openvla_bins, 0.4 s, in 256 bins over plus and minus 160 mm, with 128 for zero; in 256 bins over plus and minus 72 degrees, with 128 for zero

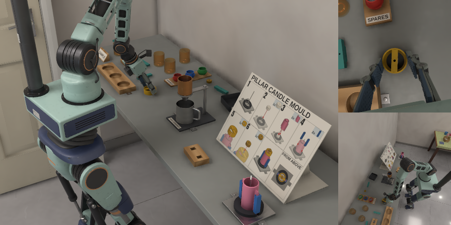R -94 -118 2181, 39 63 68, 55 43 -71, 57. Base. Camera 1078, -2 -85 -53

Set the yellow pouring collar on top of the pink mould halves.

123 100 87 127 129 130 94 128 128 128
